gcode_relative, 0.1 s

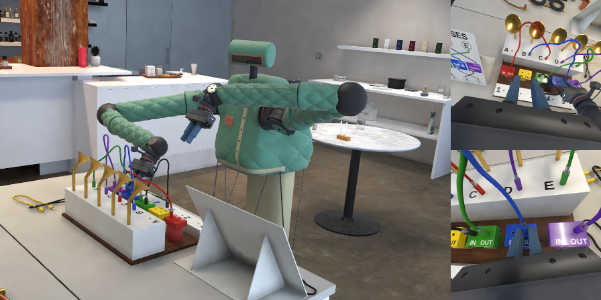R 739 15 122, 70 12 -70, 17 -99 1, 12. L 647 252 364, 64 -1 -77, 0 -100 1, 23. Base. Camera 1753 1642 780, -66 -71 -25, -74 67 6

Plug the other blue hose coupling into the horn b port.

T1 G91 G1 X0.9 Y-0.3 Z-0.1 A0.0 B0.0 C0.0 S0.0
